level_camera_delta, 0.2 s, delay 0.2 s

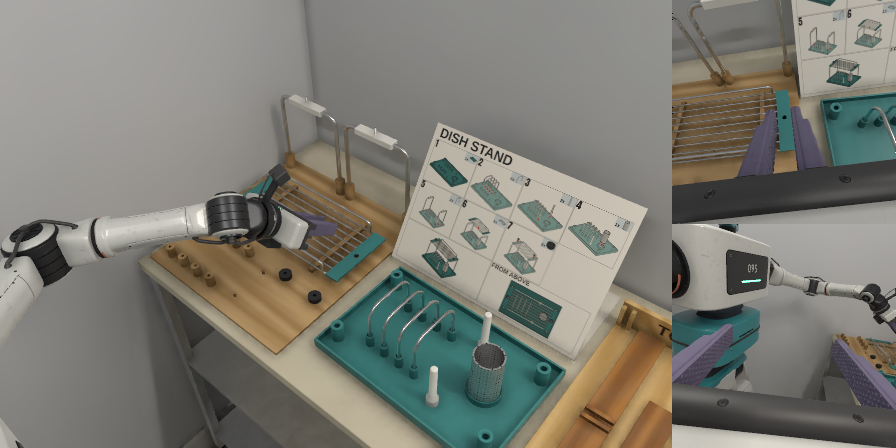R -1 665 143, -81 7 58, 59 2 81, 128. L -75 808 872, 51 64 57, 74 0 -67, 19. Base. Camera 990, -4 68 73, 100 7 0

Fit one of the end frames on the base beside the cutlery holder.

R500500500 L450505547501494500500
